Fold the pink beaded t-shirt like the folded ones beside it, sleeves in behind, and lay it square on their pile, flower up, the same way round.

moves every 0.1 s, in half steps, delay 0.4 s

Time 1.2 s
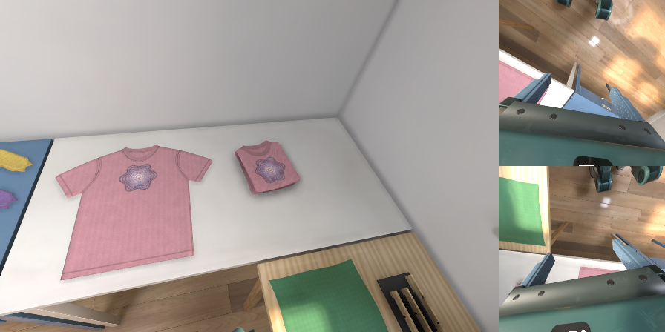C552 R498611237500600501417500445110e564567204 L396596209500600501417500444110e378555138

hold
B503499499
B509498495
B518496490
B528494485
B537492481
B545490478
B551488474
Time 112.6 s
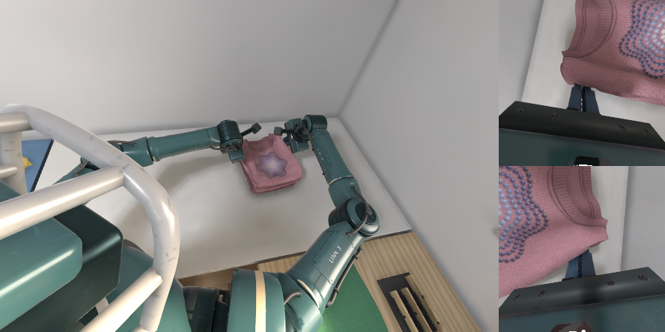C552 R549662400482587546469450581003e571618300 L505661386514586549533542415004e429615328

hold
L500500500
hold
hold
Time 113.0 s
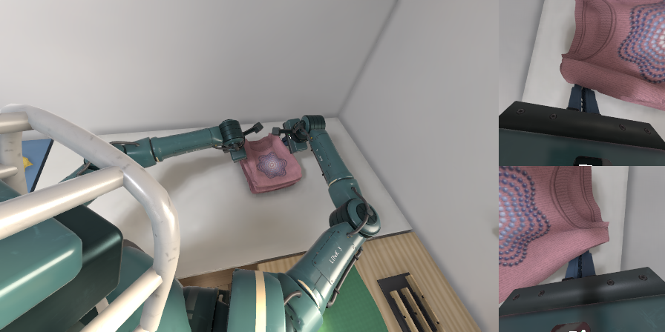C552 R547662400482587546469450581003e571618300 L506661386514586549533542415004e431615327

R502500500 L498500500
R504500502 L496500498
R506502502 L494502498
R506502502 L494502498
R506502502 L492502498
R506504502 L492502498
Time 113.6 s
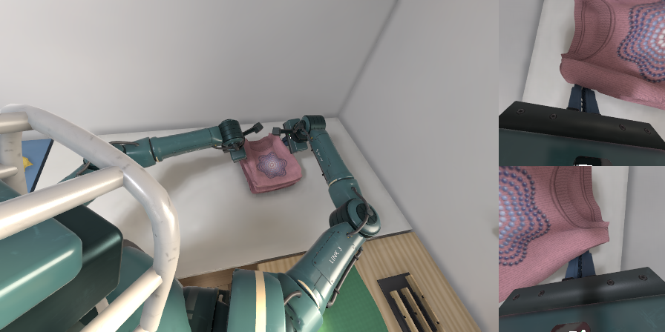C552 R548662400482587546469450581003e571618300 L506661386515586548532542415004e431615327

R506504502 L492504498
R506504502 L492504498500498500500
R506506502 L492506496
R506506502 L494506496
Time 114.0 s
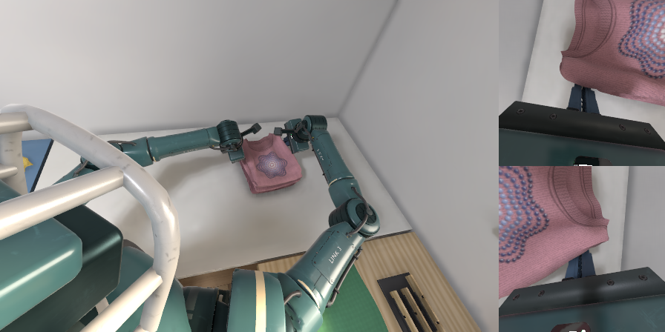C552 R549662400482587546469450581003e571618300 L505661386515586549532542415004e429615328

R506510502 L494508498
R506512500 L494508498
R500498500 L500498502
R498492500 L502492502
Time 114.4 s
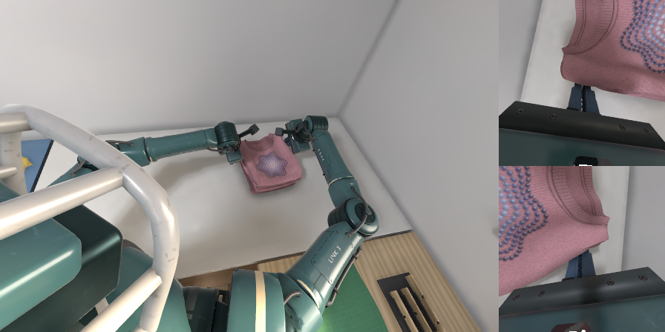C552 R550663401482587546469450581003e571618300 L503662385514586549533542416004e427616329

hold
L500500500
hold
hold
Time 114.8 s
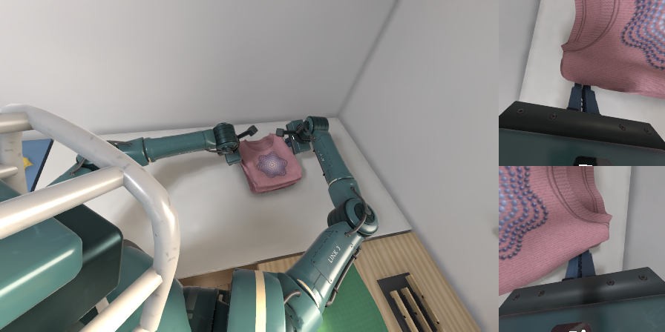C552 R551664401482587546469450581003e571619300 L502663385514586549533542416004e425617329

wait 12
R504500500 L496500498
R506500500
R506502502 L496504500
R506502502 L496504498
R506504502502500500500 L494506498
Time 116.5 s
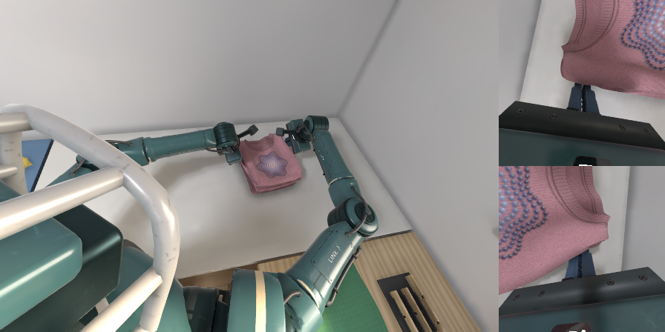C552 R551663401482587546469450581003e571618300 L503662385514586549533542416004e426616329

R504506500 L496506498
R502508500 L498508500
R500510502 L498508500
R500510500 L498510500
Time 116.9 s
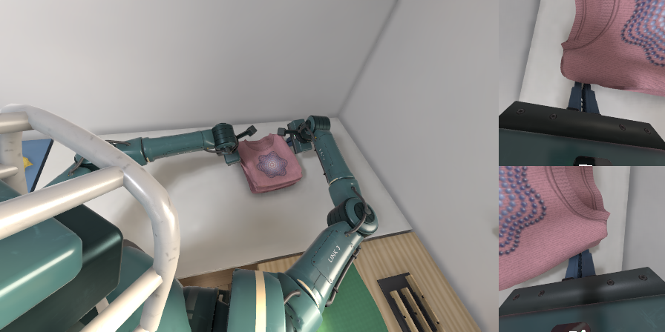C552 R552664401482587546469450581003e571618300 L501663384514586549533542416004e424617329

R502512500 L498510498
R502512500 L498510498
R500512500 L498510500
R502508500 L498508500
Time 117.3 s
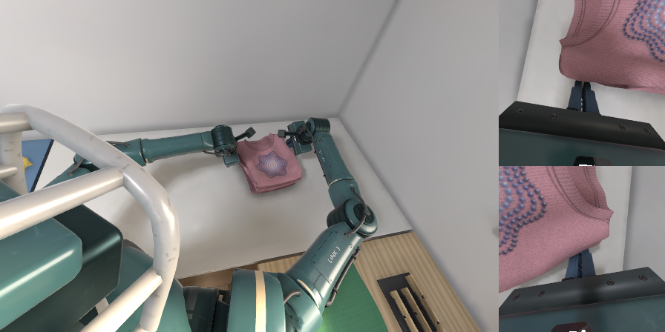C552 R553665401482586547469450581003e571619300 L501665384514586549533542416004e423617329

R504506502 L496504498
R504502502 L494502498
R506500502 L490502497
R508500504 L488500495
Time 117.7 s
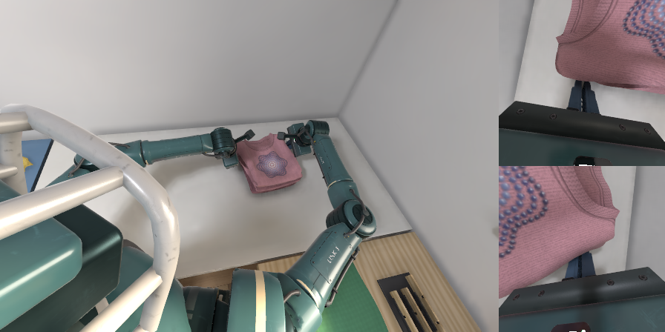C552 R553668401482586547469450581003e570620300 L500667384514586549533542416004e423619329

R510500505 L490500495
R510500505 L490500497
R510498503 L490500495
R510498503 L488500495
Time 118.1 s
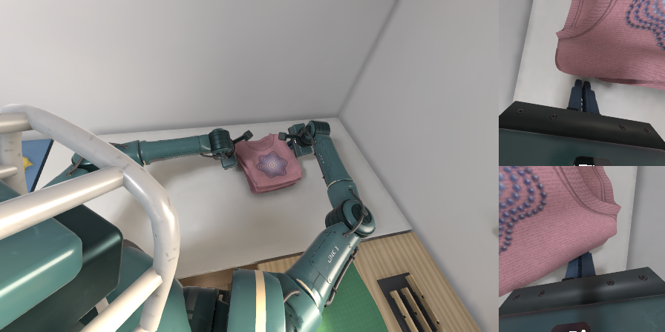C552 R554668402482586547469450581003e570620300 L499667383514586549533542416004e421619330

R510498505 L490500495
R510498505 L490500495
R510498505 L490500495
R510498505 L490500497
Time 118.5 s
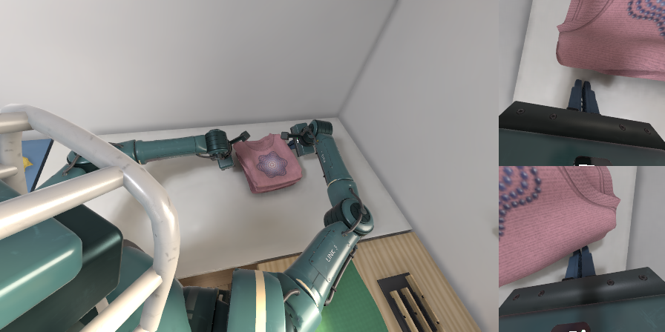C552 R556668403482586547469450581003e569620301 L497667383514586549533542416004e418619331

L494500498
R502500500
L500500500
hold
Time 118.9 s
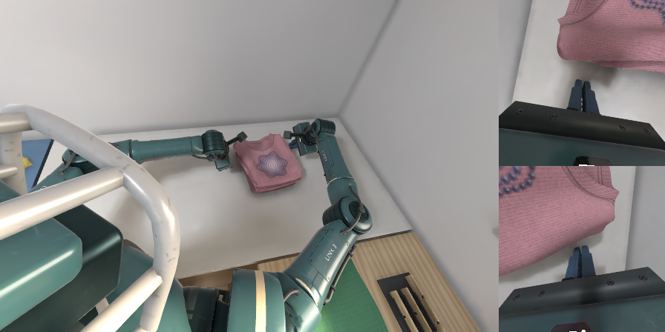C552 R558668403482586547469450581003e569620302 L495667382514586549533542416004e416619331

R500498500500500500540 L500498500500502498540
R502488500500500502540 L498488500500502498540
R504474500500498502540 L496476498500500498540
R508464498498498502540 L496466496500500498540
R508460496498498504540 L496462494500502498540
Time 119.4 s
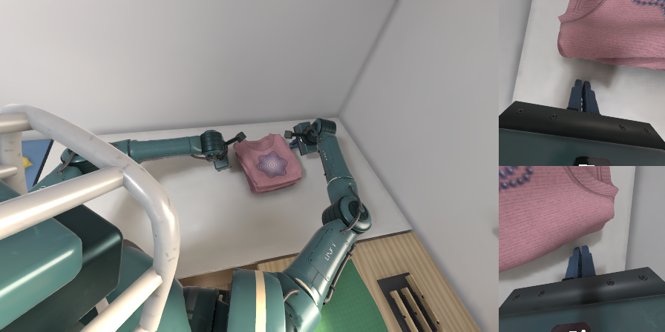C552 R559668404482586547469450581003e568620302 L494667381514586549533542416004e415619331

R506456494500498504540 L499456490500502498540
R507454490498498504540 L501454488500502498540
R505450488498496506540 L503452486502502498540
R503448486496494508540 L503450484502502496540
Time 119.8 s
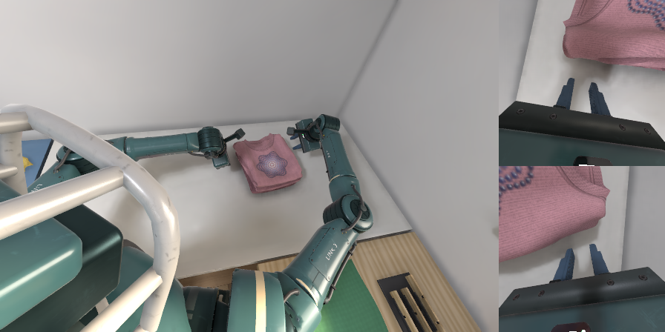C552 R560663404481587546469450581034e568618303 L493663381516586549533542415033e413617332

R505446478496494508540 L507448476502502494540
R506444470493494510500 L514446471502504492500
R508444462493492512500 L520444465502504494500
R508444456493492512500 L524444461502504494500
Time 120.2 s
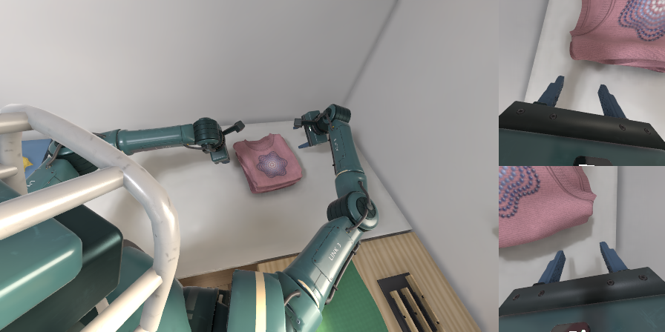C552 R561653402477586545469450581070e569614302 L493653378518585549532542415069e411613333

R509446450493492512500 L528448455502504492500
R511448448493492512500 L528450453502504492500
R509454448493492512500 L529454451502504492500
R509460448493494510500 L529458451502504494500
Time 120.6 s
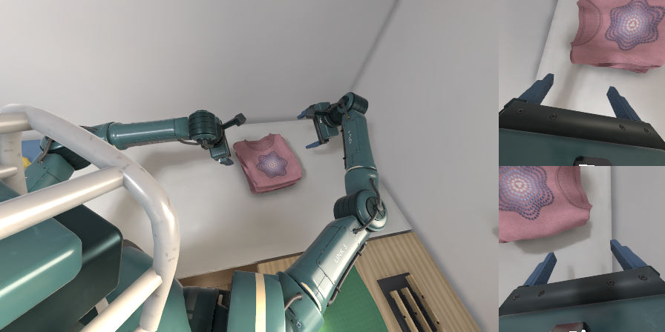C552 R563641396468586539469451582106e572609300 L496641372524583550532542415105e410608333

R509462446493494510500 L529464451502502494500
R509466444491494510500 L529466451502502494500
R509470444491494510500 L533468452502502494500
R507472444493494510500 L533472452502502496500
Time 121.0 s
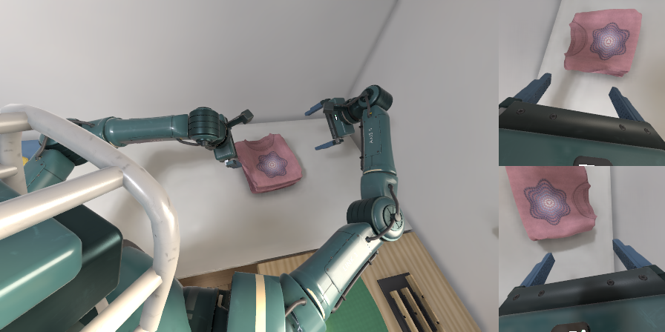C552 R565629384459585533468453582110e576606295 L502629362530581551532542415109e413603332

R507474442494494508500 L531476452502502496500
R505478444494494508500 L531478452502502496500
R505480448496496508500 L528480455502502496500
R506486452496496506500 L528484459500502496500
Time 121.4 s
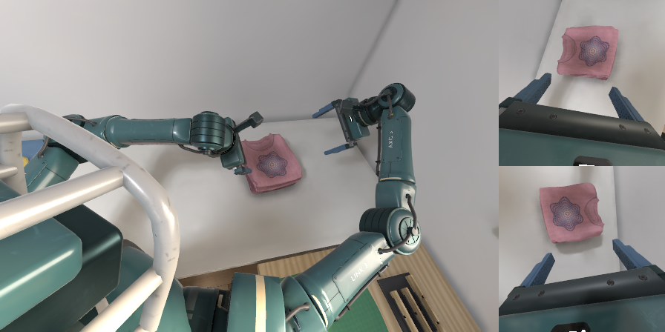C552 R567622372452583527468455583110e581604289 L509622351535578552533542415109e418599331

R504488456496496506500 L526488463500502496500
R502490462496496506500 L522490467e524500491
R503494476 L513494481500502498500
hold
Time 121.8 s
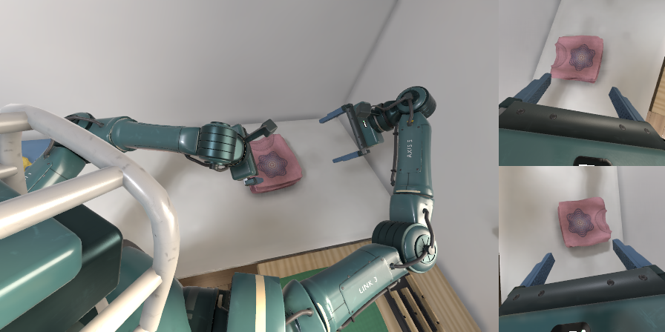C552 R568617362446582522468456584110e585605281 L515617341537576553532542415109e425595329

hold
hold
R500500500
hold
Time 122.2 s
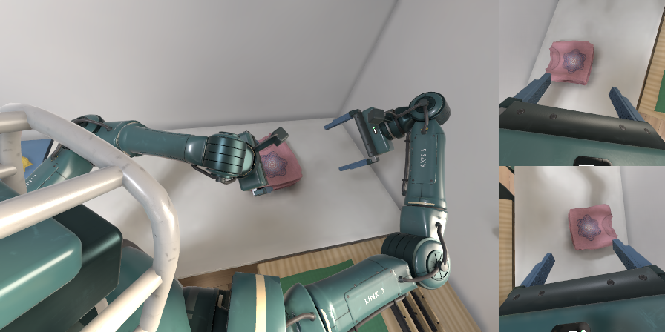C552 R569614352443580518468457584110e587605276 L520614333540575552532542415109e430595327

hold
hold
hold
hold
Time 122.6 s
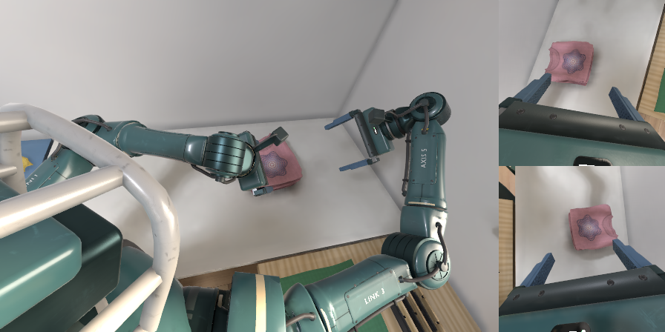C552 R569614352443580518467458584110e587605276 L520614334540575552532542415109e430595327

hold
hold
hold
hold
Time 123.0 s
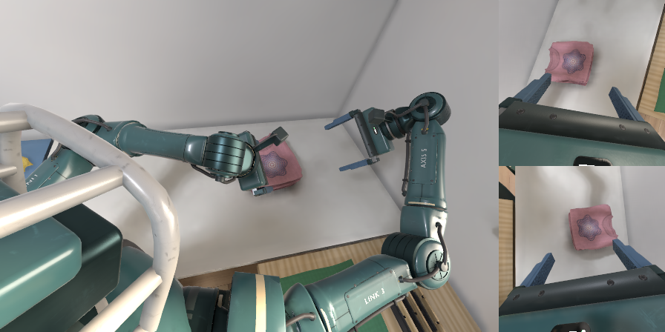C552 R569614352443580518467458584110e587605276 L520614334540575552532542415109e430595327

hold
hold
hold
hold
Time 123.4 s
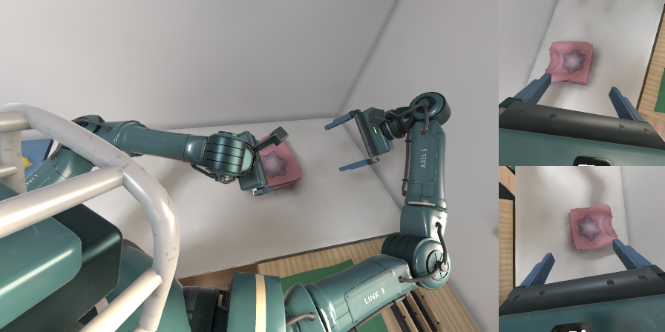C552 R569614352443580518467458584110e587605276 L520614334540575552532542415109e430595327

done
